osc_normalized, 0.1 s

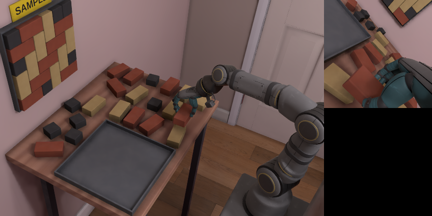R 421 -61 94, 0 0 -100, 100 8 0, 38, tips 13 14 105, 17 64 105, 3 65 105. Base. Camera 56 836 940, 34 -67 -66, -86 -50 7

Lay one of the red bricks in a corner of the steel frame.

[-0.004, 0.154, 0.000, -0.001, 0.000, -0.011, 0.41, 0.000, 0.000, 0.000, 0.000, 0.000, 0.000, 0.000, 0.000, 0.000, 0.000, 0.000, 0.000]
